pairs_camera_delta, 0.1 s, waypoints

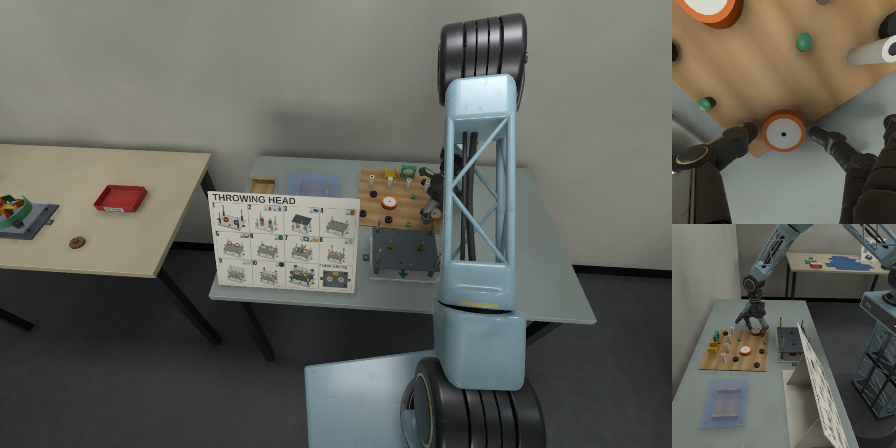R 354 -41 1132, 0 62 78, 74 -52 42, 69, tips 0 -47 174, 30 124 157, 0 45 176, -30 119 162. Base. Camera 1714, 0 -62 -79

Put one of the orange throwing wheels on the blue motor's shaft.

position x=+0 y=+2 z=+3 rotation rx=+0.3 ry=+0.0 rz=-0.1 grip=-9 thumb thumb_x=+0 thumb_y=+4 thumb_z=-6 index index_x=+0 index_y=+0 index_z=+0 middle middle_x=+0 middle_y=-5 middle_z=-7 ring ring_x=+0 ring_y=+6 ring_z=-6
